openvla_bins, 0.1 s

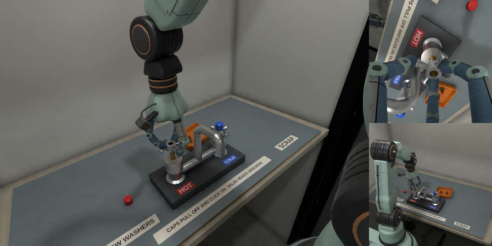R -31 55 486, 8 85 51, -58 -38 72, 33, tips 0 -32 146, 15 15 143, -14 15 143. Base. Camera 456, -8 -86 -51

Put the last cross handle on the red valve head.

128 130 129 128 128 128 33 128 128 128 128 128 128 128 128 128 128 128 128
